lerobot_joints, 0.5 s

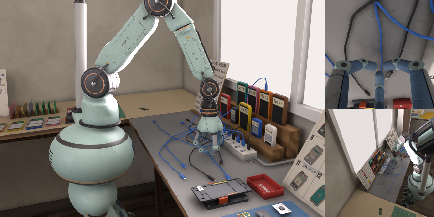R joints 34 31 121 -6 21 14, 322 -263 22, -3 -10 -99, 74 -67 4, 15, tips 0 -15 133, 14 7 132, -13 7 133. Torso joints 298. Base. Camera -208 -1157 515, 34 89 -29, 93 -37 -4
{"j1.pos": 34.4, "j2.pos": 31.0, "j3.pos": 120.8, "j4.pos": -5.9, "j5.pos": 21.3, "j6.pos": 13.7, "grip.pos": 10, "thumb_x.pos": 0.0, "thumb_y.pos": -15.2, "thumb_z.pos": 132.8, "index_x.pos": 14.2, "index_y.pos": 7.3, "index_z.pos": 132.3, "middle_x.pos": -13.4, "middle_y.pos": 7.0, "middle_z.pos": 132.7, "t1.pos": 297.6, "forward.pos": 0.0, "left.pos": 0.0, "turn_left.pos": 0.0}

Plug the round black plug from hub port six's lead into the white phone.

{"j1.pos": 32.0, "j2.pos": 32.9, "j3.pos": 112.3, "j4.pos": -17.7, "j5.pos": 30.9, "j6.pos": 44.7, "grip.pos": 12, "thumb_x.pos": 0.0, "thumb_y.pos": -16.4, "thumb_z.pos": 132.7, "index_x.pos": 13.9, "index_y.pos": 8.0, "index_z.pos": 132.3, "middle_x.pos": -14.4, "middle_y.pos": 8.0, "middle_z.pos": 132.7, "t1.pos": 297.6, "forward.pos": 0.0, "left.pos": 0.0, "turn_left.pos": 0.0}
